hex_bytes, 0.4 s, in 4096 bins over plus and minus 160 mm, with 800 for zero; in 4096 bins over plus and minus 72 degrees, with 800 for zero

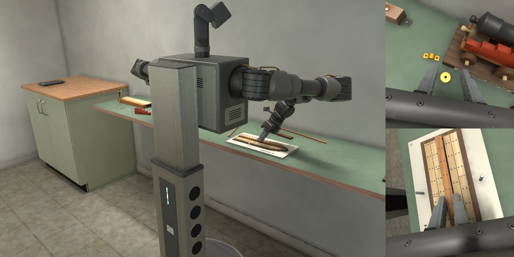R 333 612 1504, -46 85 26, 68 15 72, 14. L -183 596 2197, 37 73 57, 84 0 -54, 42. Base. Camera 651, -1 34 94, 100 4 0

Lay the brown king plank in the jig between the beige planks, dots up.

7F881E80E79F8097C5E8D8008008008008008009EA800800800
